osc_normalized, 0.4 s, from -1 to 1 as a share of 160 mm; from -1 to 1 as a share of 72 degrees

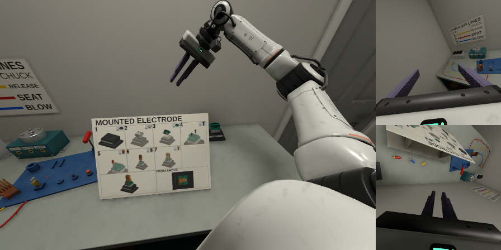R 573 -383 1234, 50 37 -78, 39 71 59, 21. L 398 490 1341, 94 21 -26, 11 -93 -34, 128. Base. Head -42 34. Camera 136 -60 1374, 62 -55 -56, -67 -74 0

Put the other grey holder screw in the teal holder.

[0.005, 0.007, -0.002, 0.001, 0.000, 0.007, 0.68, -0.009, 0.006, 0.001, 0.000, 0.000, 0.000, -1.00, 0.000, 0.000, 0.138, 0.000, 0.000]
